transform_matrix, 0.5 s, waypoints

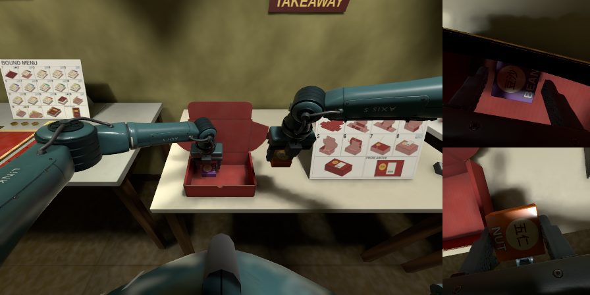R 476 -184 169, 22 0 -98, 0 -100 0, 57. L 553 51 41, 18 0 -98, 0 -100 0, 70. Base. Head 0 42. Camera 113 0 537, 74 0 -67, 0 -100 0
right matrix: 0.976 0.002 0.219 0.476 0.002 -1.000 0.000 -0.184 0.219 0.000 -0.976 0.169; gripper: 0.057
left matrix: 0.984 0.005 0.180 0.553 0.005 -1.000 -0.003 0.051 0.180 0.004 -0.984 0.041; gripper: 0.070
base: 0.000 0.000 0.000
head: 0.001 0.732

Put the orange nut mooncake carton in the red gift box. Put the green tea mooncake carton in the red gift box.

right matrix: 0.975 0.010 0.220 0.518 0.010 -1.000 0.003 -0.104 0.220 -0.001 -0.975 0.140; gripper: 0.055
left matrix: 0.985 -0.002 0.172 0.524 -0.001 -1.000 -0.004 0.093 0.172 0.004 -0.985 0.123; gripper: 0.075
base: 0.000 0.001 0.000
